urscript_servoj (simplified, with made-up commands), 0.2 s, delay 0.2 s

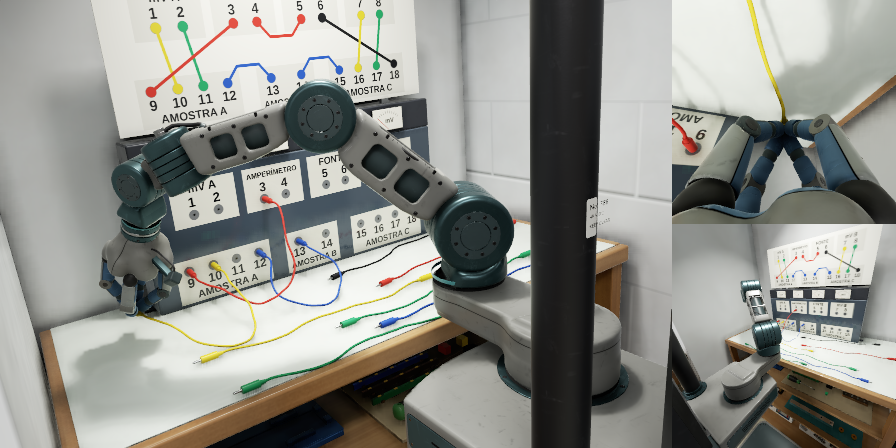R joints 2 -60 39 72 26 43 -26, 621 408 75, 46 14 -88, 39 85 34, 1, tips 0 -12 157, 14 0 157, 0 8 156, -10 0 156. Torso joints 582. Base. Camera -341 549 441, 83 -49 -28, -53 -84 -10
servoj([0.0383, -1.0484, 0.6891, 1.2555, 0.4480, 0.7589, -0.4461])
rq_move(253)
set_thumb([0.000, -0.012, 0.157])
set_index([0.014, 0.000, 0.157])
set_middle([0.000, 0.008, 0.156])
set_ring([-0.010, 0.000, 0.156])
set_torso([0.582])
set_base([0.000, 0.000, 0.0000])

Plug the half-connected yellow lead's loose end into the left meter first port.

servoj([0.1013, -1.1036, 0.5053, 1.3243, 0.5789, 0.8938, -0.4756])
rq_move(255)
set_thumb([0.000, 0.007, 0.146])
set_index([-0.014, 0.000, 0.139])
set_middle([0.000, -0.014, 0.140])
set_ring([0.014, 0.000, 0.140])
set_torso([0.581])
